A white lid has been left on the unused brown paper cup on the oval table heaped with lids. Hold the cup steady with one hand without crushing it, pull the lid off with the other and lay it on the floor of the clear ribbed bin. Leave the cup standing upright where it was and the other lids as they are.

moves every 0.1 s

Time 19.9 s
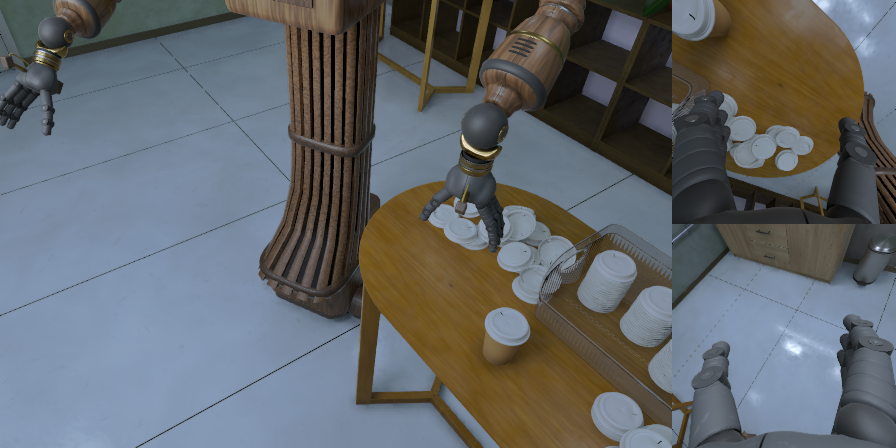C544 R317666511474563427409509540126t500425645i523574647m500574647r477574647e362613633 L565675436500600500411500546126t500576645i523426647m500426647r477426647e607568494

hold
Li500498499r500498499
Li500490495r500490495
Li500486493r500486493
Li500480489r500480489
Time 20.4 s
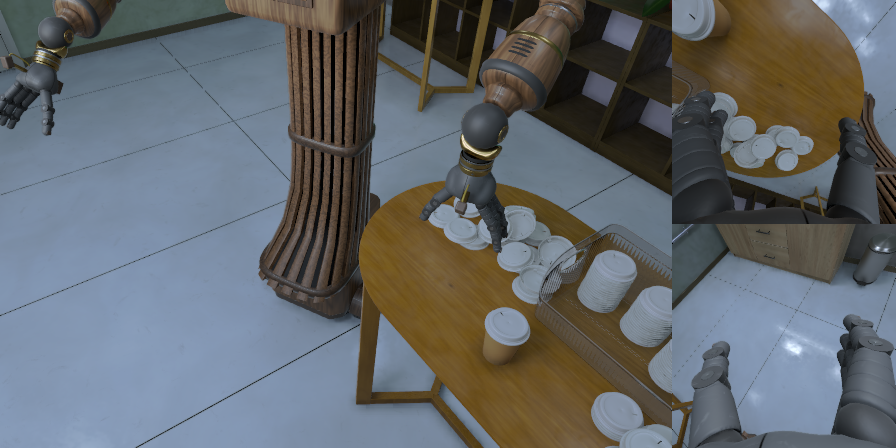C544 R317666511474563427409509540126t500425645i523574647m500574647r477574647e362613633 L565675436500600500411500546126t500576645i523416642m500426647r477416642e607568494

Li500485491r500485491
Li500487491r500487491
Li500491493r500491493
hold
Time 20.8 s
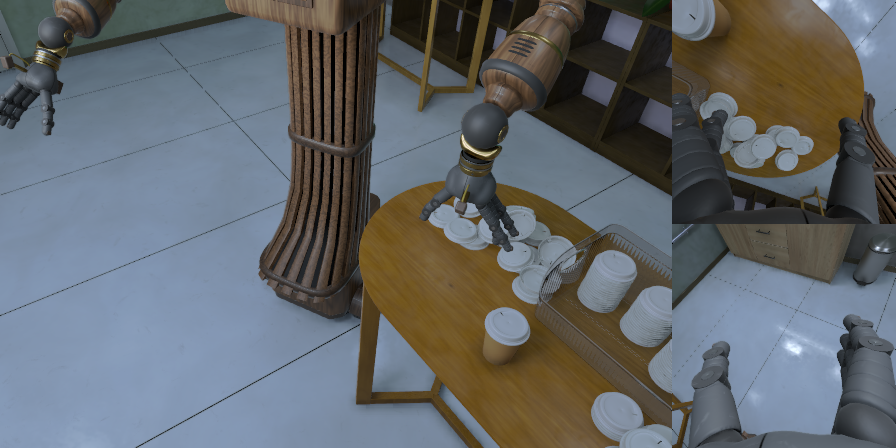C544 R317666511474563427409509540126t500425645i523574647m500574647r477574647e362613633 L565675436500600500411500546126t500576645i523399631m500426647r477399631e607568494

Rt500501500i500499500m500499500r500499500 Lt500499500i500497497m500501500r500497497
R498502500t500509500i500491500m500491500r500491500 L501499497499498500500t500491500m500509500
R496507499501500500500t500512500i500488500m500488500r500488500 L503498492497496499500t500488500m500512500
R494514497503499500500t500511499i500489499m500489499r500489499 L506495485495492498500t500489500m500511500
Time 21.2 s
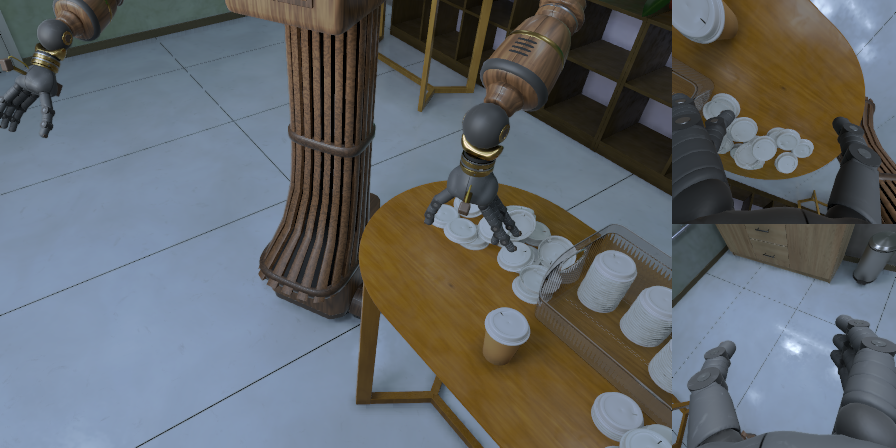C544 R316668511474564428409508540112t500434646i523563647m500563647r477563647e363615632 L566674433501600497409502542113t500567646i523401632m500436647r477401632e607569494

R492521494504498500500t500508499i500497499m500497499r500497499 L509493477493487498500t500491499m500504499
R496527488504496499500i500496500m500496500r500496500 L513491470490482498500t500496500m500504500
R504531481504494497500t500500501 L515488465487477498500t500501500m500503500
R513532474503491496500t500511502i500490501m500490501r500490501 L517486462485475498500t500500499
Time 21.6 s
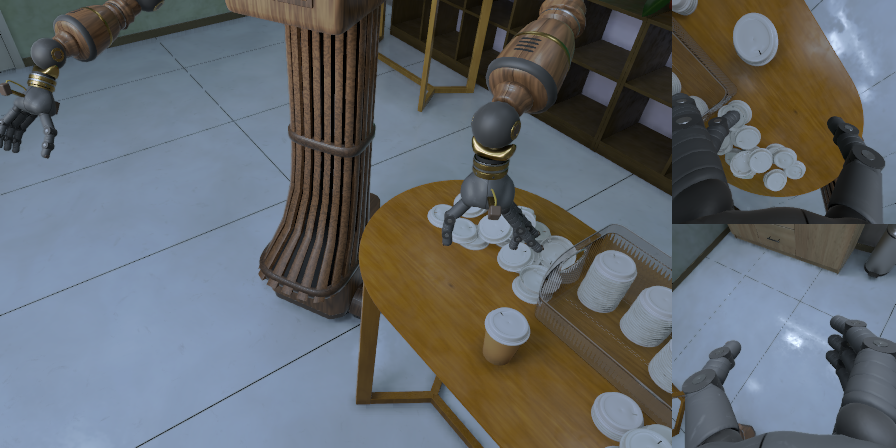C544 R316681504482569430406509533103t500438645i523559647m500559647r477559647e369628621 L572669419507598482401510512104t500563645i523401632m500441647r477401632e608574496

R522531467502488495500t500501500i500499500m500499500r500499500 L517486462485474499500t500498500
R531526461500485494500t500511501i500494501m500494501r500494501 L516485464485473500500i500497497m500506501r500497497
R538520457498483494500t500497498i500503499m500503499r500503499 L515485466485473501500t500491501i500499499m500516501r500499499
R539514458497484495500t500497499 L514486471486476501500t500497500i500497497m500505500r500497497
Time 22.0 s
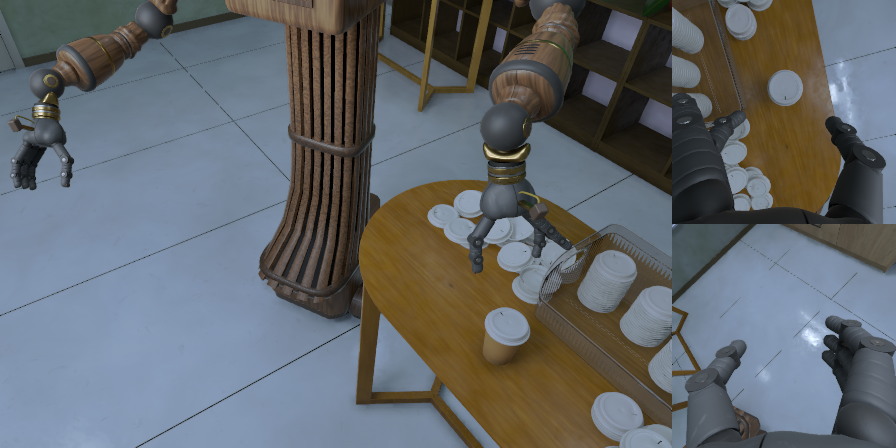C544 R329691489502569428402517513092t500445646i523554647m500554647r477554647e377638600 L579663405516593467404508474095t500560645i523402633m500447647r477402633e606586498

R536508463496486496500 L511488477488480501500t500500499m500495499
R529504472496489497500i500502500m500502500r500502500 L508490484491485501500t500503499
R520501482497492498500 L505493490493490501500
R511500491 L503496495496494501500
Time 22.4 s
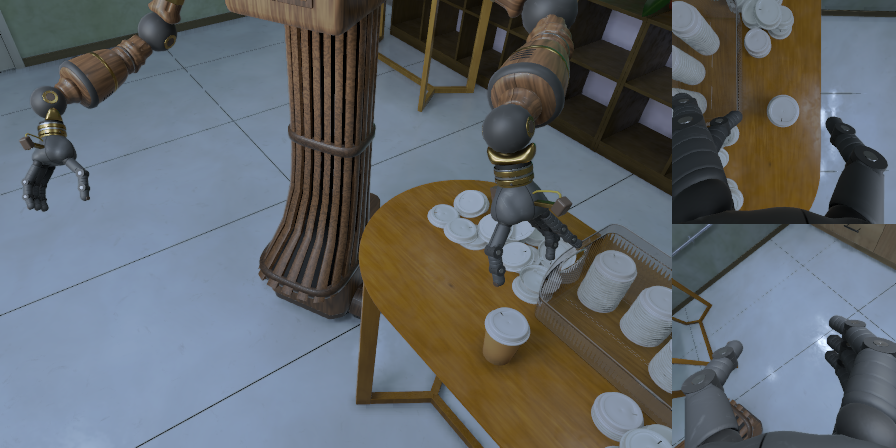C544 R343693475519564426403522494100t500441645i523558647m500558647r477558647e382641587 L583659396524588459413500450100t500560645i523402633m500443647r477402633e604592498

R504499497499499500500
L500499500
hold
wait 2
R499501500
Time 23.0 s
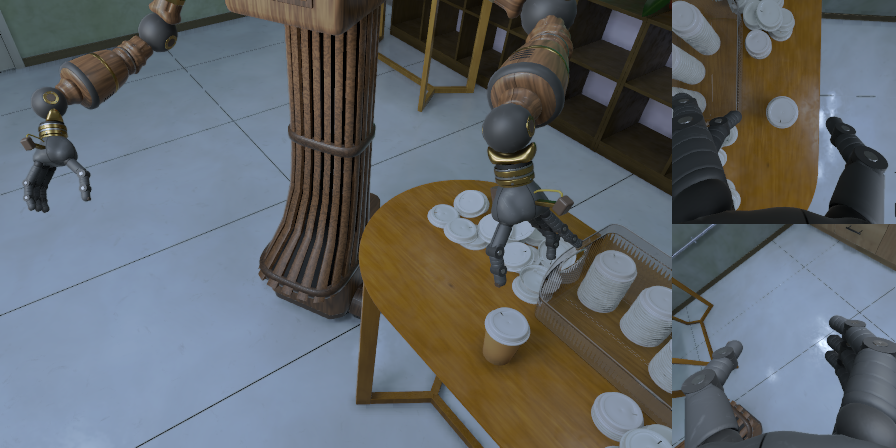C544 R344693475519564426403522494100t500441645i523558647m500558647r477558647e383641587 L583659396524588459414500449100t500560645i523402633m500442647r477402633e603593498

R499505500e500505499 L500504500e500506500
R500512500e500513500 L500512500e500514500
R501519500e500519500 L500520500e500521500
R500524500e501521499 L500525500e498526501
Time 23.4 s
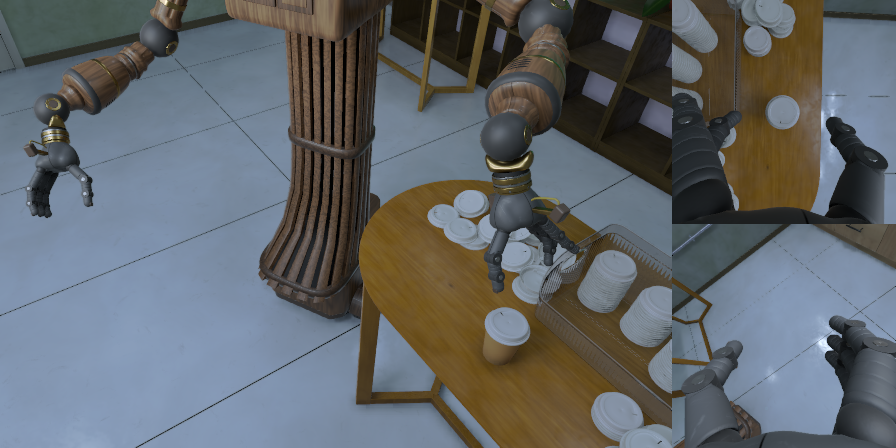C544 R344699475519564426403522494100t500441645i523558647m500558647r477558647e383646586 L583664396524588459414500449100t500560645i523402633m500442647r477402633e603598498

R500525500e500521498 L500525500e498526501
R500522500e500520499 L500522500e499523501
R500518501e500520500 L500518501e500519500
R500518501e500519500 L500518501e501518500
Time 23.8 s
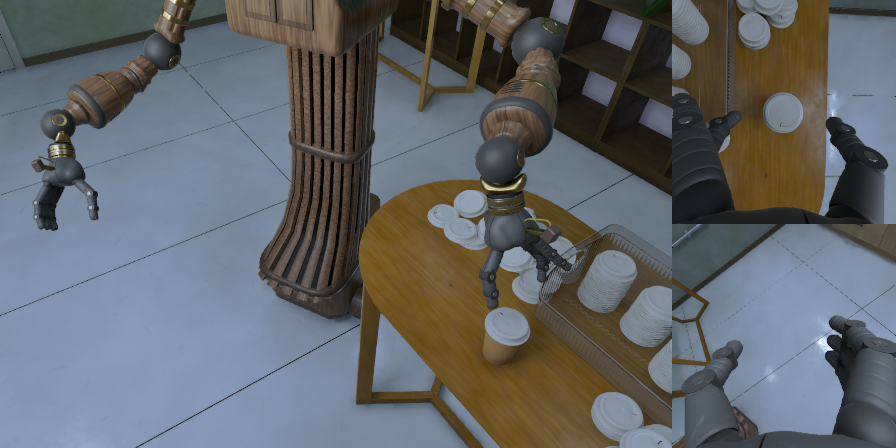C544 R344709475519564426403522494100t500441645i523558647m500558647r477558647e383655586 L583675396524588459414500449100t500560645i523402633m500442647r477402633e603609498

R500518500e500519500 L500517500e500518500
R501516500e500519500 L500516500e501516499
R501511500e499518502 L500511500e503510499
hold
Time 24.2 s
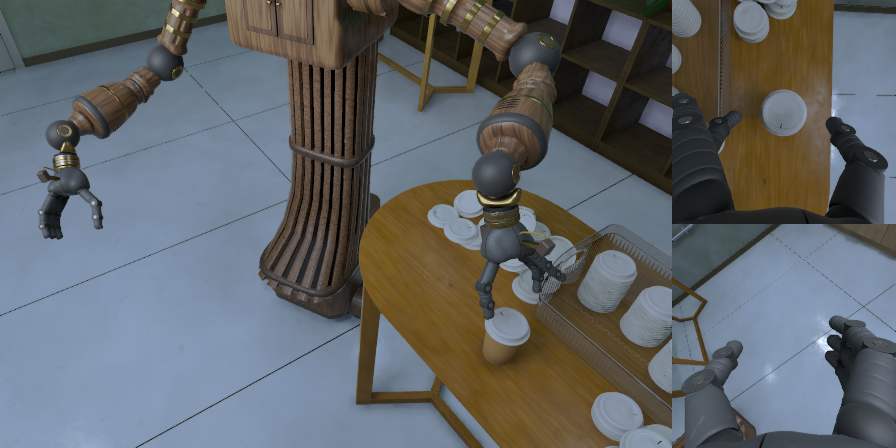C544 R344716475519564426403522494100t500441645i523558647m500558647r477558647e383664586 L583682396524588459414500449100t500560645i523402633m500442647r477402633e603615498

hold
hold
hold
hold
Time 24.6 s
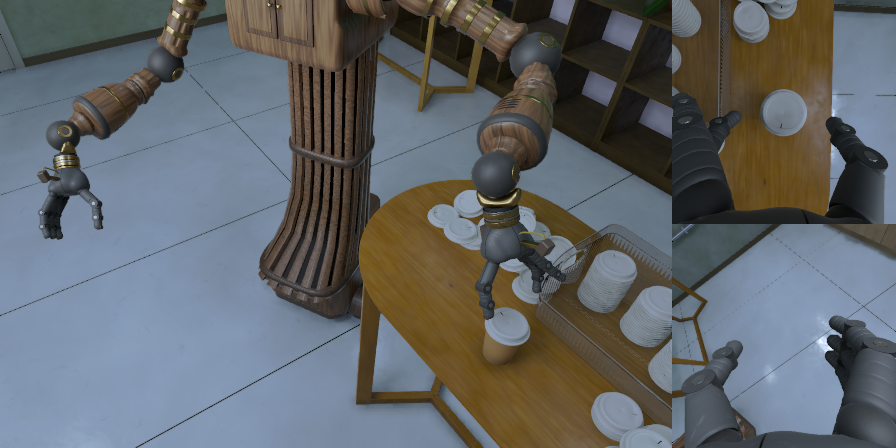C544 R344716475519564426403522494100t500441645i523558647m500558647r477558647e383664586 L583681396524588459414500449100t500560645i523402633m500442647r477402633e603615498

L501507499500500499500t500496500i500495496m500501500r500495496
L501515498t500492501i500497497m500507501r500497497
L501523498500500499500t500497500i500496496m500503500r500496496
L502527497t500497501i500497498m500504501r500497498
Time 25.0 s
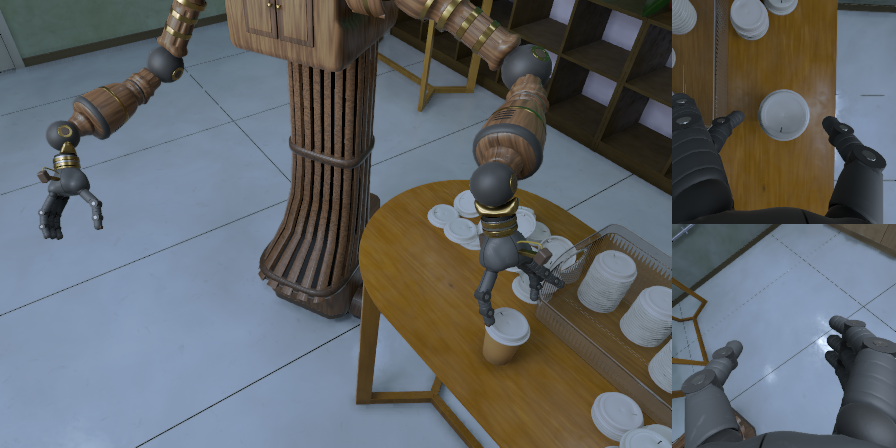C544 R344716475519564426403522494100t500441645i523558647m500558647r477558647e383664586 L584688395525588459414501449091t500555645i523402633m500446647r477402633e600624499

L501525498500500499500t500500499i500496496m500501500r500496496
L500520499t500501500i500497497m500504500r500497497
L500516500t500498500i500502502m500507500r500502502
L500513501t500499500i500499499m500501500r500499499
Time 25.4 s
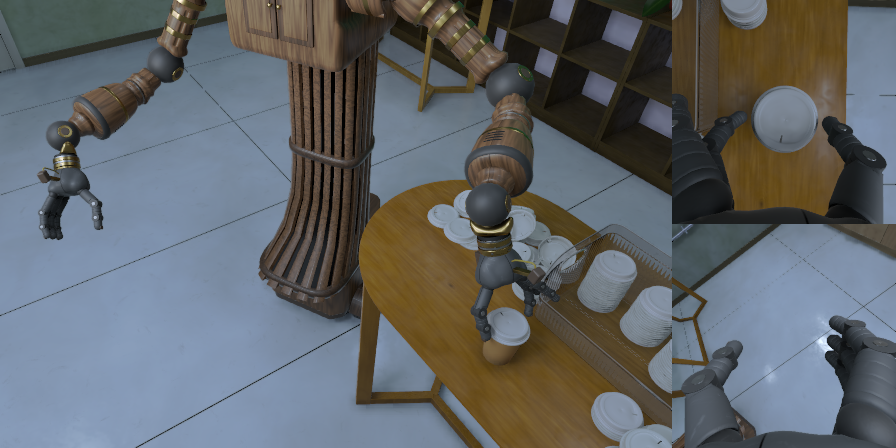C544 R344716475519564426403522494100t500441645i523558647m500558647r477558647e383664586 L584697395526588459414502449088t500555645i523399630m500450647r477399630e595633500

L500507500m500498500
hold
Li500496496r500496496
Lt500496500i500496496m500503500r500496496
Lt500495500
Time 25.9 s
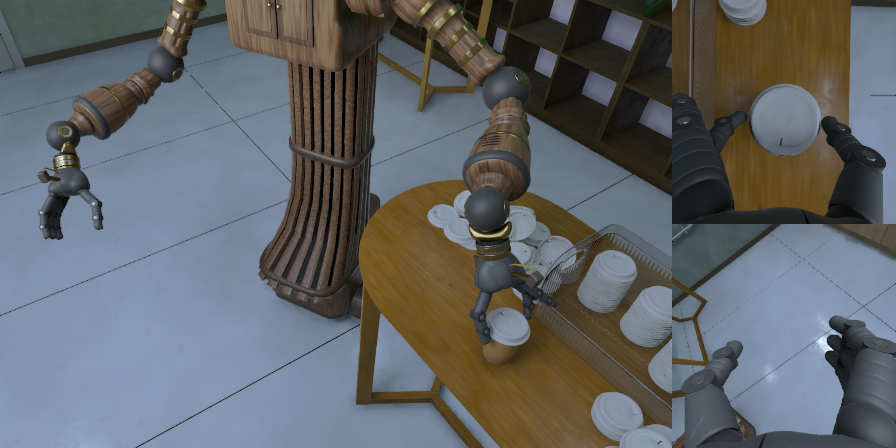C544 R344716475519564426403522494100t500441645i523558647m500558647r477558647e383664586 L584699395526587459414502449088t500554645i523401632m500449647r477401632e593634500

Lt500495500m500504500
Lm500504500
hold
Lt500499500i500497497m500504500r500497497
Lt500498500i500499500m500506500r500499500
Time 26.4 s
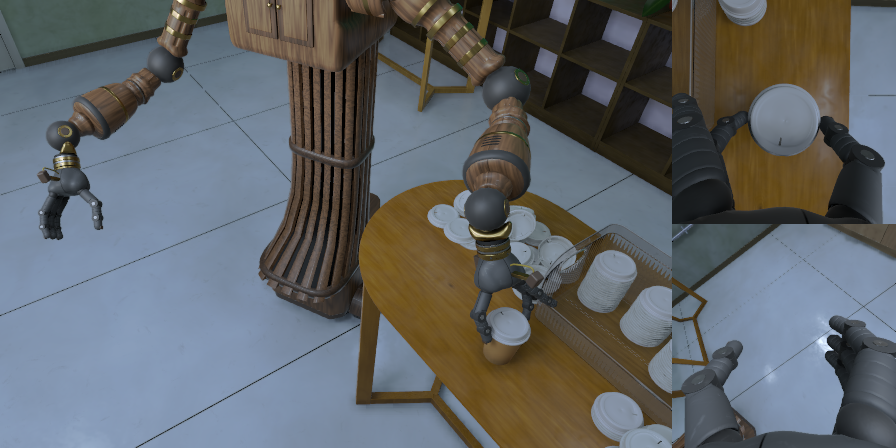C544 R344716475519564426403522494100t500441645i523558647m500558647r477558647e383664586 L584699395526587459414502449081t500550645i523402633m500452647r477402633e594634500

Lt500497500i500501501r500501501
Lt500495500i500502502m500507500r500502502
Li500504503r500504503
Lt500495500
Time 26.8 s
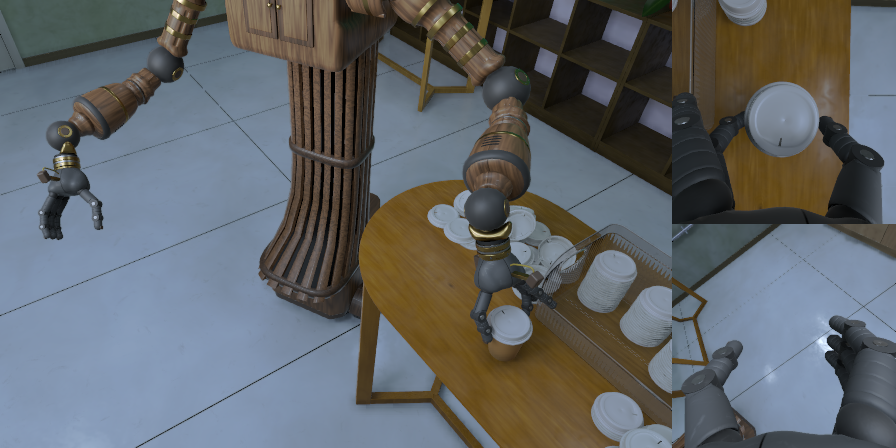C544 R344716475519564426403522494100t500441645i523558647m500558647r477558647e383664586 L584699395526587459414502449076t500549645i523405635m500456647r477405635e594634500

Lt500495500i500503502m500507499r500503502
Lt500495500i500503502r500503502
R501499499t500505500i500495500m500495500r500495500 L500497501t500493500i500504503m500510499r500504503
R503499497500498500500 L499490501t500492500i500506504m500511499r500506504
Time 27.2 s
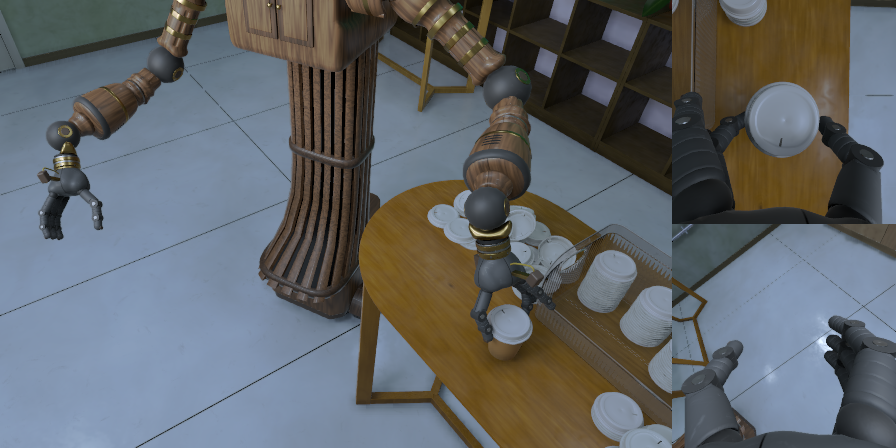C544 R344716475519564426403522493096t500442645i523556647m500556647r477556647e383664586 L584698395526587459414502449074t500548645i523408638m500456646r477408638e594634500

R504499497t500503500i500501500m500501500r500501500 L499489500t500490500i500506504m500512499r500506504
R502500498t500503500i500499500m500499500r500499500
Rt500500499i500498500m500498500r500498500 Li500504502m500513499r500504502
Rt500499500i500498500m500498500r500498500
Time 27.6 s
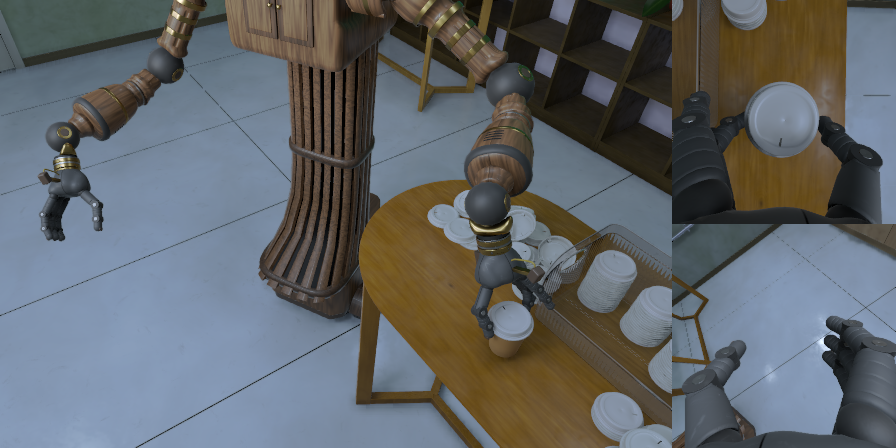C544 R345716474520564426403522492092t500445645i523554647m500554647r477554647e383664585 L584696395526587459414502449074t500547645i523415642m500456646r477415642e595632499

Rt500504500i500496500m500496500r500496500 L500498500i500503501m500512499r500503502
R503499497499499500500t500501500i500499500m500499500r500499500 L497492501t500492500i500504502m500511500r500504502
R507499494499497499500t500505500i500498500m500498500r500498500 L492485502500502500500t500493500i500504502m500510500r500503501
R513499489498496499500t500499500i500501500m500501500r500501500 L478483504500507500500i500504502r500501500
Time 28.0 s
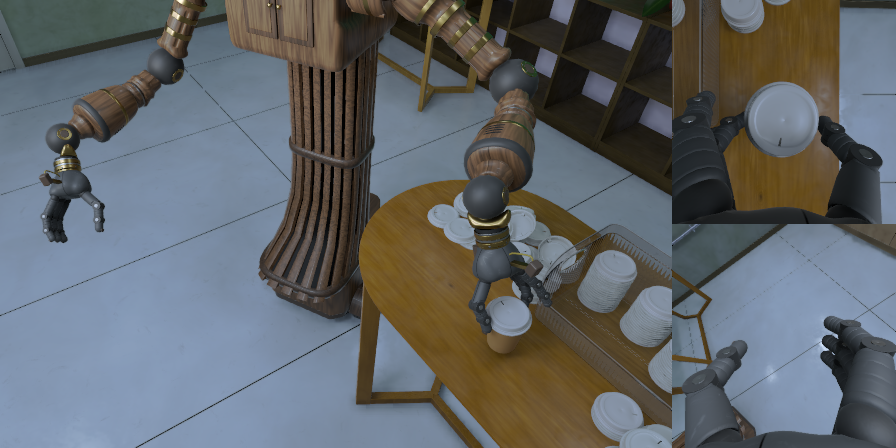C544 R347716472523563426403522489088t500447645i523552647m500552647r477552647e384664584 L581692395525587458413502452074t500547645i523419644m500456647r477419644e596630499

R517498485497494499500 L462485507501513501500t500494500i500502501m500510500r500501500
R523497480496492498500 L450489508501518502500i500500499
R527494476495491498500 L444492509500520502500i500498499m500509500r500500499
R531493474494490498500 L441493510500521502500m500509499r500499499
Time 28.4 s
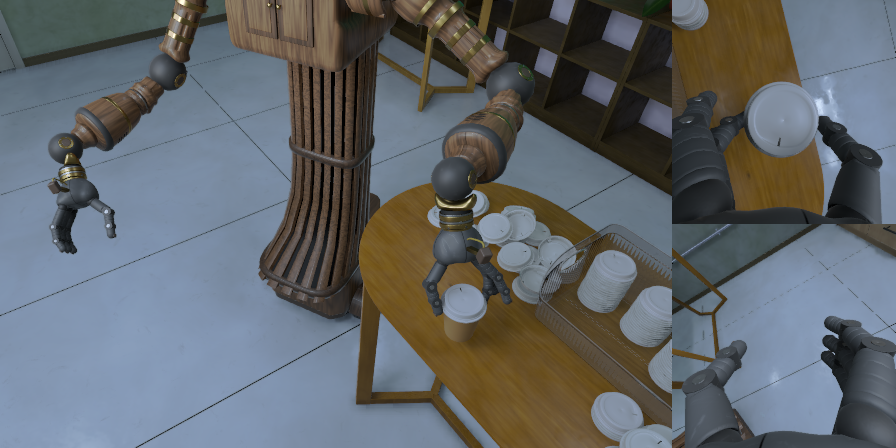C544 R358714462534557425406523475090t500446645i523553647m500553647r477553647e387664576 L558687399511588454403500477074t500547645i523419643m500456647r477419643e595632500

R533491473493489498500 L441493510501522502500i500498499r500498499
R535489473492488498500 L441494509501521502500t500495500i500499499r500498499
R535487474492489498500 L441494509500521502500i500499499
R534486475492489498500 L441493509500521502500
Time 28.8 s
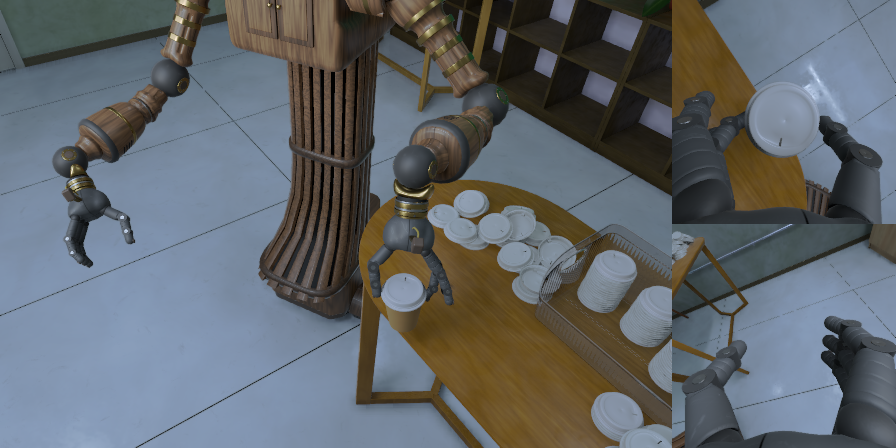C544 R372709452547548426412523459090t500446645i523553647m500553647r477553647e392663565 L534685402495588453400498506074t500548645i523418643m500456647r477417642e584645500

R534485476492489498500 L441493509501521502500
R535483477491490498500 L441493509501522502500i500499500m500508500r500499500
R534483479491490499500 L443494509500521502500
R521488487 L465496506500513501500i500499500
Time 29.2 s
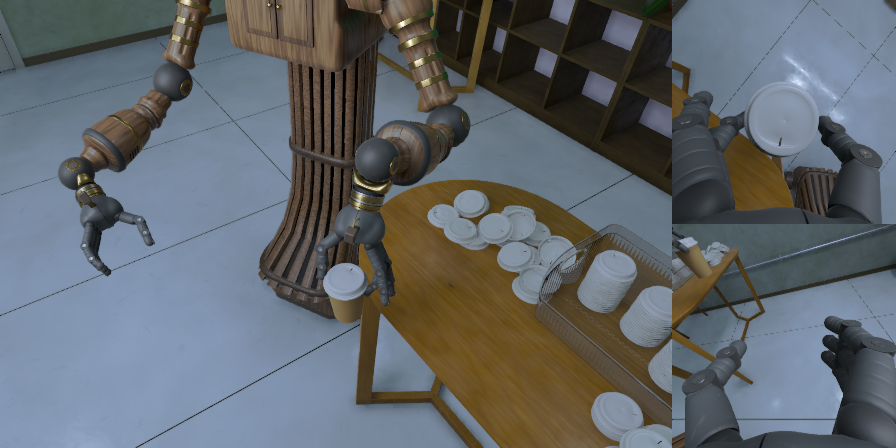C544 R389701441560536429421517441090t500446645i523553647m500553647r477553647e396661555 L506682406477588459409495540074t500548645i523416642m500456647r477416642e565657499

R506495496498498500500 L489498502
hold
hold
hold
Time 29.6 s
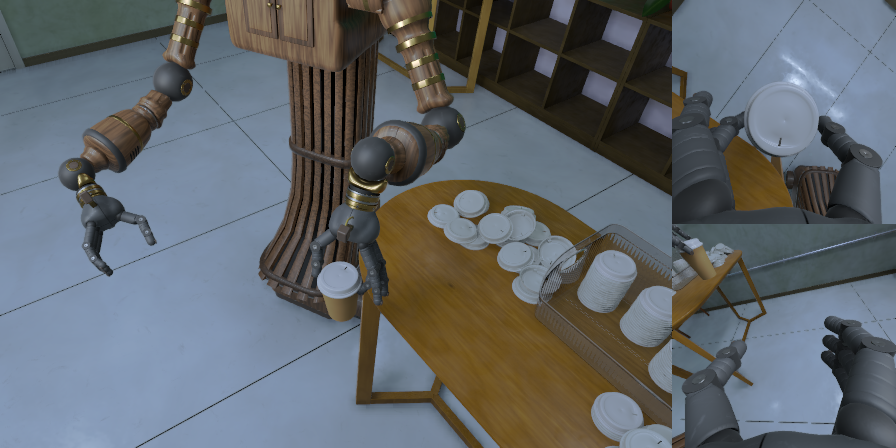C544 R390701441561536429421517441090t500446645i523553647m500553647r477553647e396660554 L505681407477588459409495541074t500547645i523416642m500456647r477416642e563658498

hold
R504498498499499500500 L491499501500503500500
R509495495498498500500 L481497503500507501500
R515491492496496499500 L469496505500511501500
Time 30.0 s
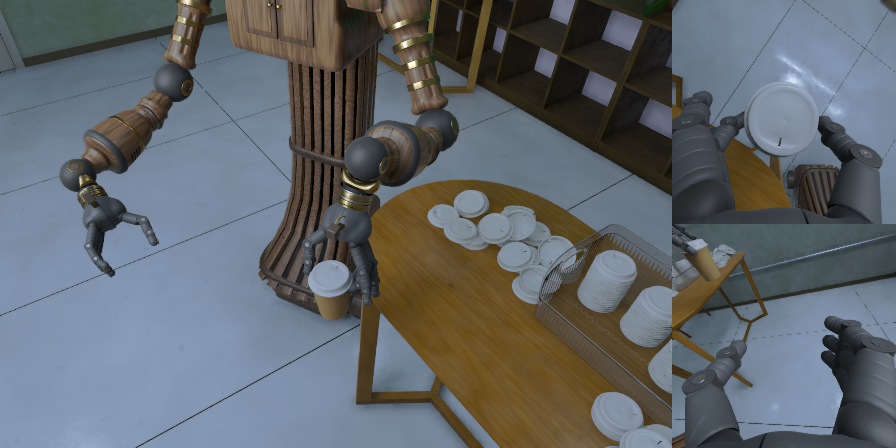C544 R392700440562535429422516439090t500446645i523553647m500553647r477553647e397660553 L501681407474588461411494546074t500547645i523416642m500456647r477416642e559659498

R520488489494494499500 L457495507500515501500
R527484486493492499500 L449494508501518501500
R531481484492491499500 L445494508501520501500
R534479484491491498500 L444493508500520502500
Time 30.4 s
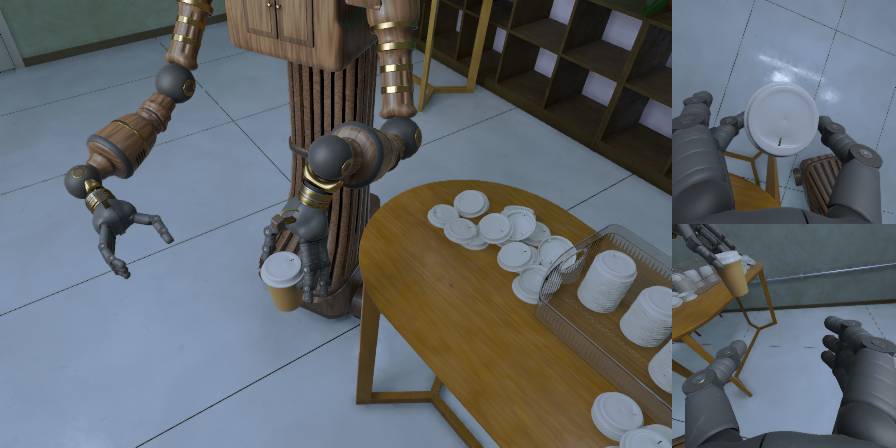C544 R405692433571525435431509428090t500446645i523553647m500553647r477553647e400657546 L476679411462588471429493570074t500547645i523416642m500456647r477416642e539663496

R533479485490491498500 L444493508500520502500
R529480488491492499500 L445494508500520501500
R523484491493494499500 L445494508501520501500
R516489495495496499500 L447494508501518502500
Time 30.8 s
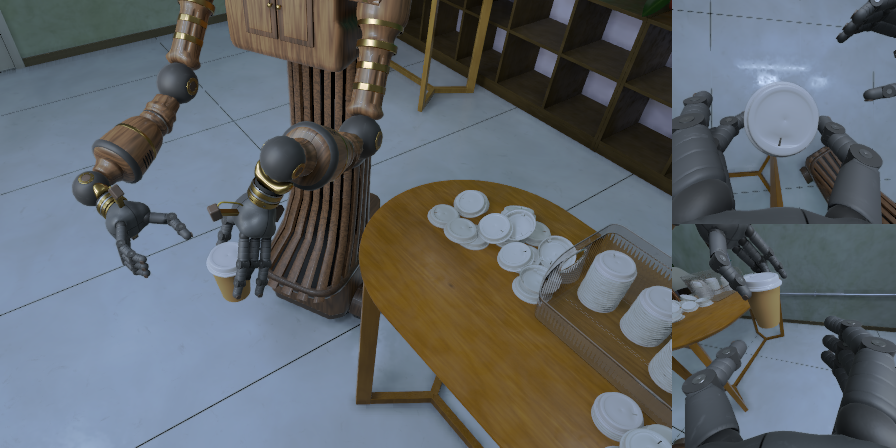C544 R417684428579515440439501421090t500446645i523553647m500553647r477553647e404653539 L451676414453587485454491588074t500547645i523416642m500456647r477416642e516661493

R510492497497497499500 L452494507500516502500
R505495499 L465495505500513501500
R502498500 L478496504500508501500
L489498502500504501500
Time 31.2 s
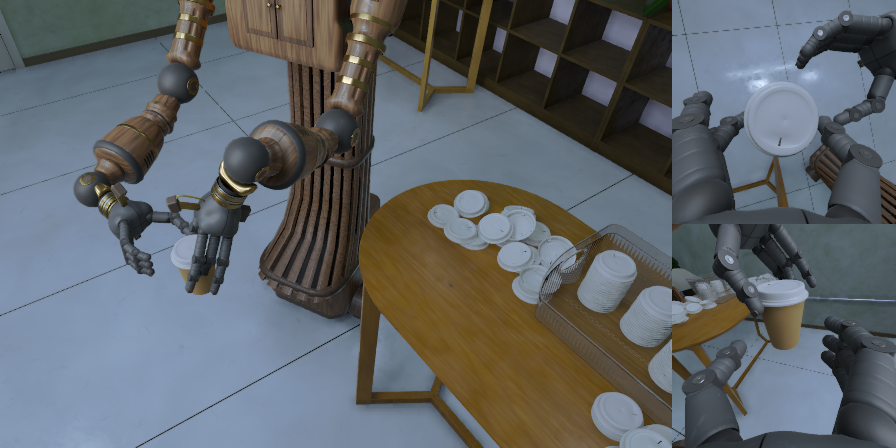C544 R419683428580514441441500419090t500446645i523553647m500553647r477553647e405653538 L437674416450587493470490595074t500547645i523416642m500456647r477416642e503656491

hold
hold
hold
hold
R506501495t500504500i500496500m500496500r500496500
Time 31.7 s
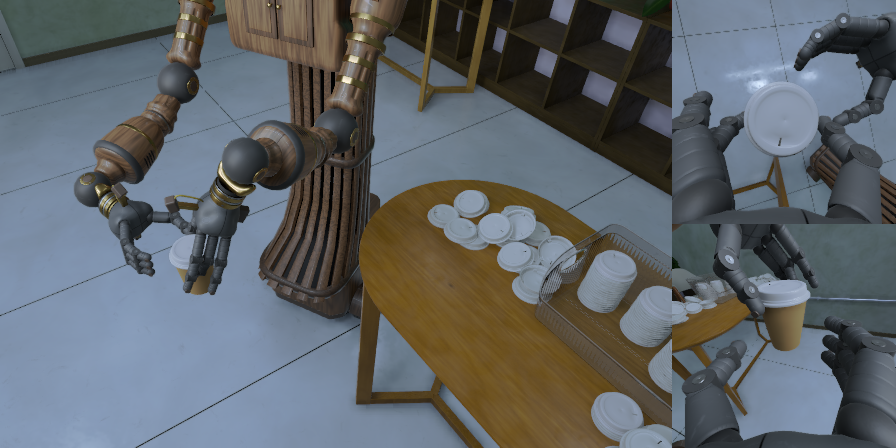C544 R419683427580514441441500419090t500446645i523553647m500553647r477553647e405653538 L436674416450586494470490595074t500547645i523416642m500456647r477416642e503655491

R512502490t500505500i500495500m500495500r500495500
R519503485499500501500t500501500i500499500m500499500r500499500
R522504483t500504500i500499500m500499500r500499500
R520503484500501500500t500501500i500497500m500497500r500497500
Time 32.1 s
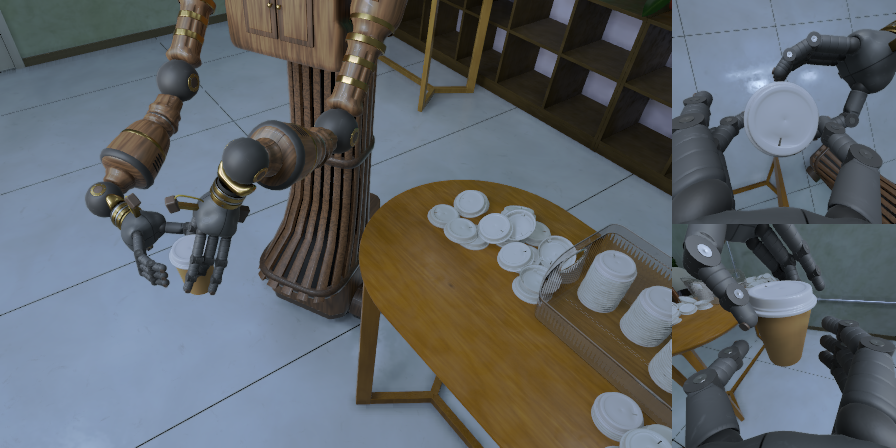C544 R428684421580514441441499419083t500449645i523550647m500550647r477550647e407648532 L436674416450586494470490595074t500547645i523416642m500456647r477416642e503655491

R516502488t500503500i500495500m500495500r500495500
R514502490t500503500i500495500m500495500r500495500
R511502492t500503500
R506501495t500503500
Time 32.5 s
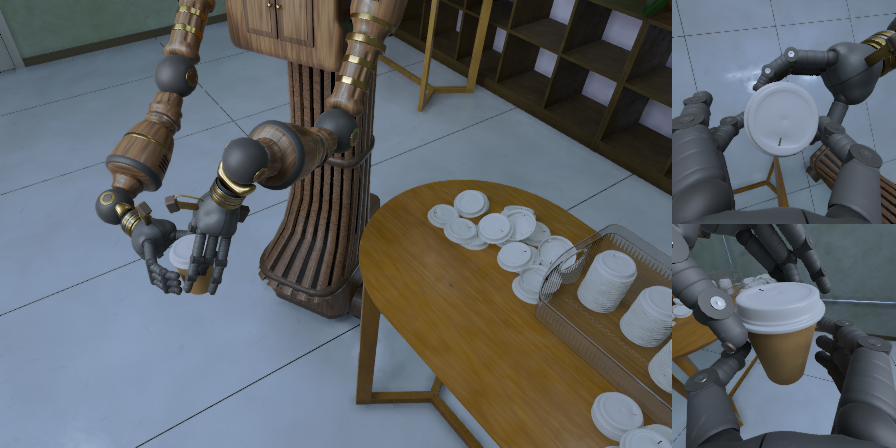C544 R433685417579514441440500420076t500452645i523545647m500545647r477545647e409642526 L436674416450586494470490595074t500547645i523416642m500456647r477416642e503655491

Rt500501500i500498500m500498500r500498500
Rt500506500i500495500m500495500r500495500
R500499501
Rt500511500i500488500m500488500r500488500
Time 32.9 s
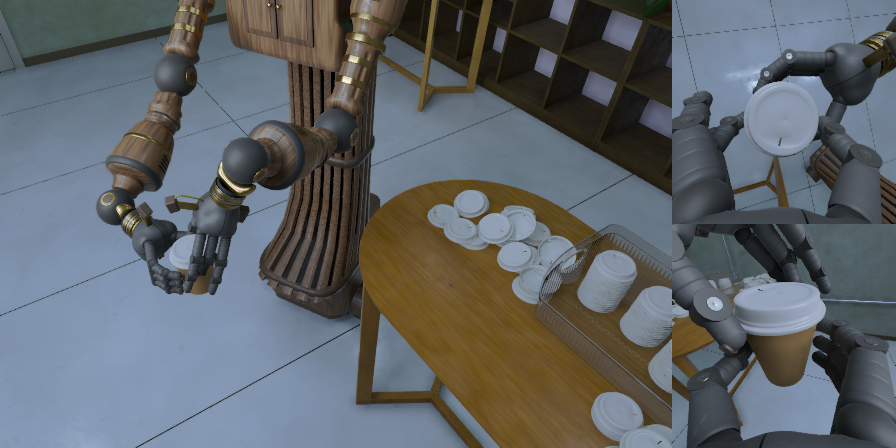C544 R433685416579514441440500420067t500456645i523541647m500541647r477541647e409641526 L436674416450586494470490595074t500547645i523416642m500456647r477416642e503655491

Rt500511500
Rt500503500i500499500m500499500r500499500
Rt500508499i500497500m500500499r500501500
Rt500513498i500495499m500497499r500498499
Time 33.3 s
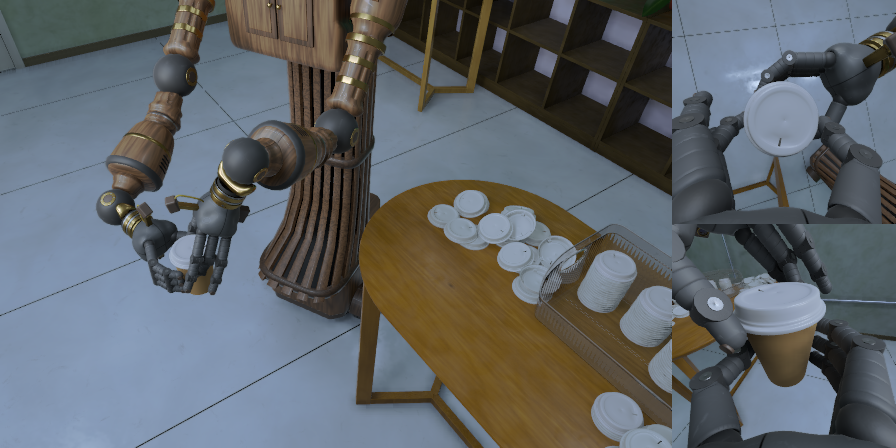C544 R433685416579514441440500420061t500459645i523539647m500538646r477537647e409641526 L436674416450586494470490595074t500547645i523416642m500456647r477416642e503655491

Rt500512498i500494499m500495499
Rt500514498i500490499m500491499r500493499
Ri500489499r500493499
hold
Rt500513498
Lt500496500m500506500
Lt500499500m500502500
Lt500501500m500499500
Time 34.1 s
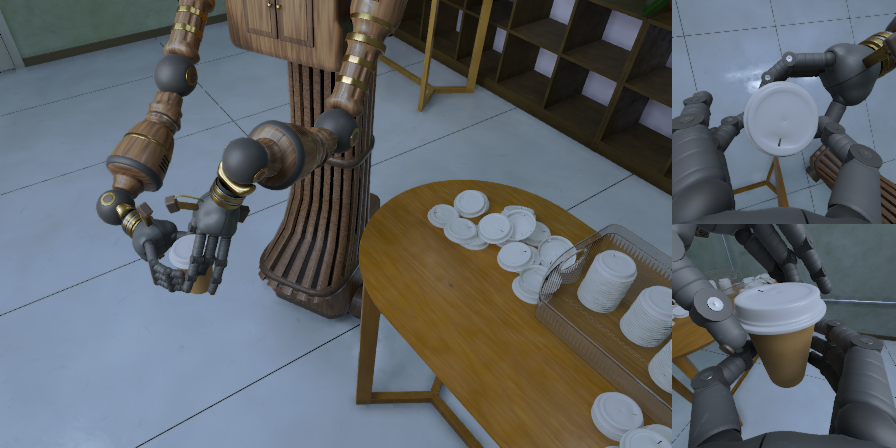C544 R433685416579514441440500420055t500462645i523536647m500535646r477534646e409641526 L436674416450586494470490595073t500547645i523416642m500457647r477416642e503655491

Rt500514498i500491499m500492500r500494500 Lt500502500m500497500
Lt500504500m500496500
Lt500505500m500495500
Lt500508500i500491495m500491500r500491495
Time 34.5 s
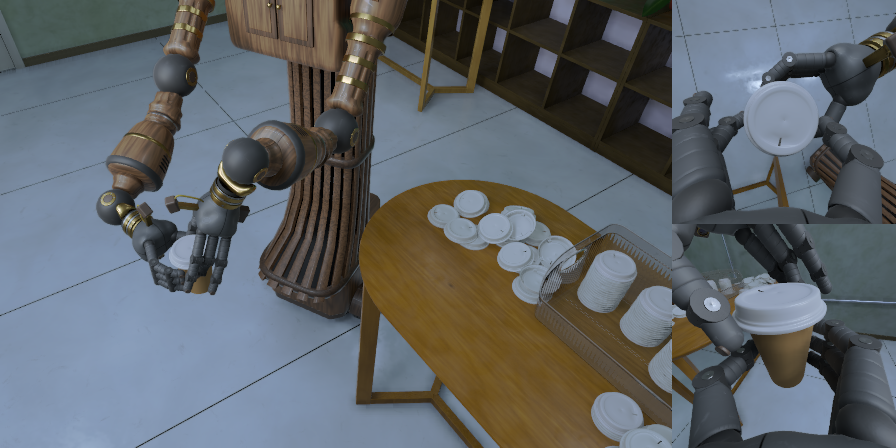C544 R433686416579514441440500420052t500464645i523535647m500534647r477533647e409641526 L436674416450586494470490595080t500551645i523416642m500453647r477416642e503655491

Lt500506500i500487491r500487492
Ri500492499m500493499r500494499 Li500488492r500487491
Rt500514498i500490499m500492499r500493499 Li500491493r500491493
Li500492493r500493494
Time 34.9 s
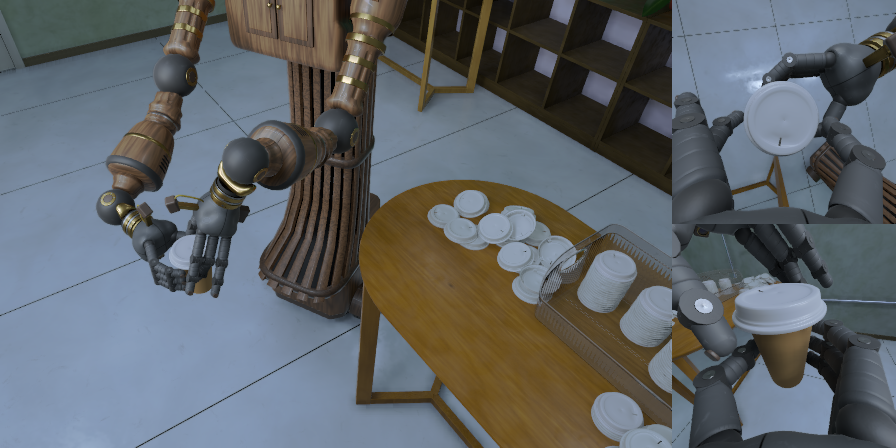C544 R433686416579514441440500420050t500465645i523534647m500533647r477532647e409641526 L436674416450586494470490595092t500556645i523405636m500446647r477404635e503655491

Li500496497
Li500496496r500497497
Rt500511498i500493499m500494499r500495499 L500498500498500499500
Rt500509498i500494499m500495499r500496499 L500497500496500498500r500499499
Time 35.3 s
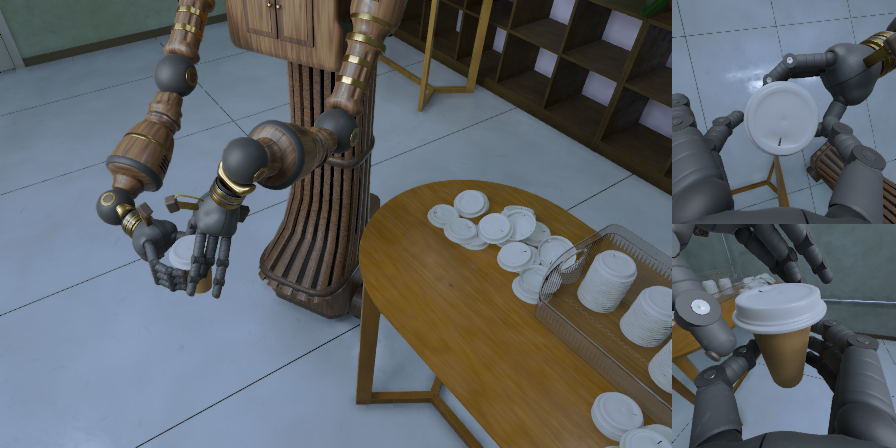C544 R433686416579514441440500420048t500466645i523532647m500532647r477531647e409641526 L436674416451587493470491595093t500556645i523399630m500446647r477398630e502655491

Rt500507498i500495499m500496499r500497499 L500497500495500497500
Rt500506499r500498500 L500497501494500497500
Rt500505499i500496499m500497500 L500497500495500498500
Rt500506499 L500497500496499498500
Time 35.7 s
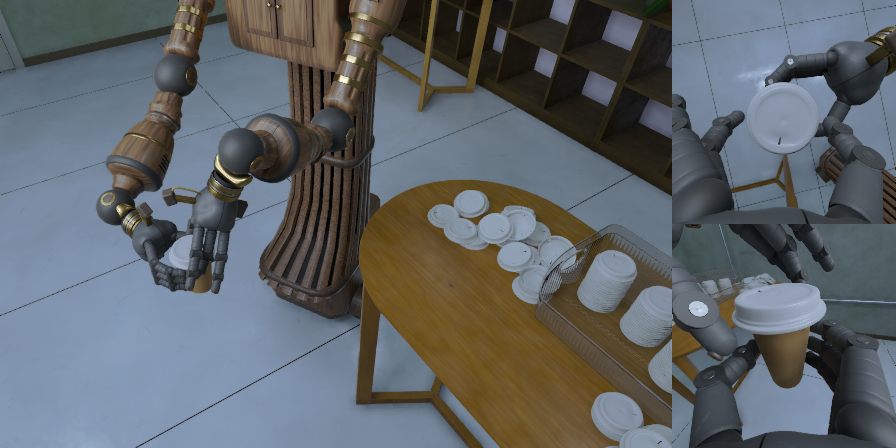C544 R433686416579514441440500420049t500465645i523532647m500531646r477531646e409641526 L436673416454588486470499595093t500556645i523398629m500446647r477398629e500656494

Rt500507499
Ri500495499m500496499r500497499
L500500500
Rt500508499
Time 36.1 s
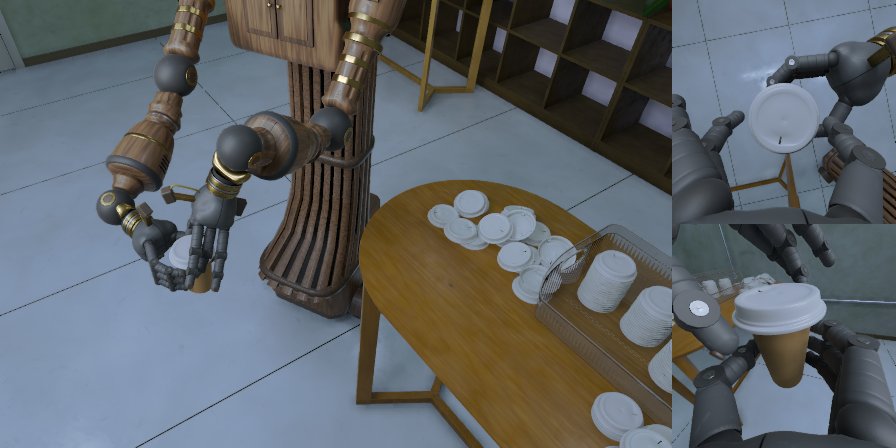C544 R433685416579514441440500420049t500465645i523533647m500532647r477531646e409641526 L436673416455588484469502595093t500556645i523398629m500446647r477398629e499657495

Lt500497500m500503500
Rt500509498i500494499 L499500500i500501501m500504500r500501501
L498500500i500500501m500502500r500499500
L499500500t500498500m500503500r500500501
